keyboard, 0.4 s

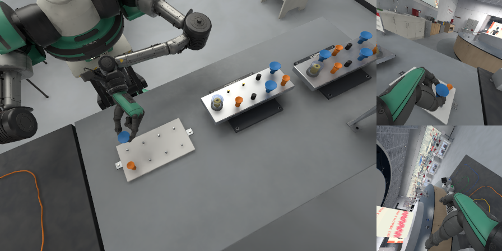R -655 172 94, 24 -10 -96, -91 32 -26, 96, tips 15 -12 123, 21 106 124, 4 106 125, -13 107 122, -28 104 102. L -244 569 247, -28 65 -71, -93 0 37, 10, tips 15 -30 124, 15 -65 125, 6 -44 63, -10 -42 56, -22 -41 51. Base. Camera 665, -7 90 44, 100 8 0

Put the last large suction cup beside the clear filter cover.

L> d69 r45 w36 k2 q1 j1 x10 thumb 0 1 0 index -1 -2 0 ring -1 -1 0
